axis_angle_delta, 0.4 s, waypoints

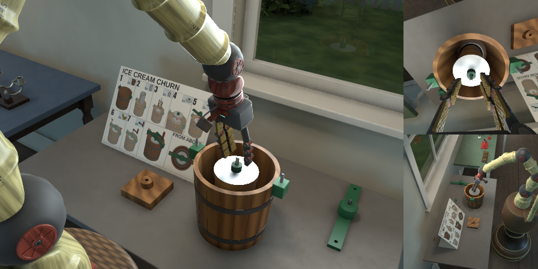R 528 -130 262, 27 -8 -96, 26 97 -1, 50. Base. Camera -152 -399 809, 72 40 -56, 49 -87 2

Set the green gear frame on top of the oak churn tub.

position: 4.9 -6.2 3.2; rotation: -0.06 0.02 -1.00 13.4; gripper: 7.8
base: 0.0 0.0 0.0
